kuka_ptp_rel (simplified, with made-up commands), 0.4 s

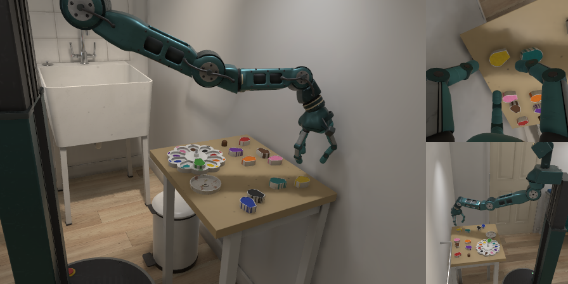R joints 11 60 34 -19 -59 -149, 701 -154 902, 0 0 -100, -79 61 0, 68, tips 0 -42 152, 37 21 152, -37 21 153. Torso joints 656. Base. Camera 127 -958 1344, 28 87 -41, 96 -28 7

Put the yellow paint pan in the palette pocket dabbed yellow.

PTP_REL {A1 0.01, A2 0.06, A3 0.12, A4 0.04, A5 -0.17, A6 -0.08}
SET_torso({t1 -34.7})
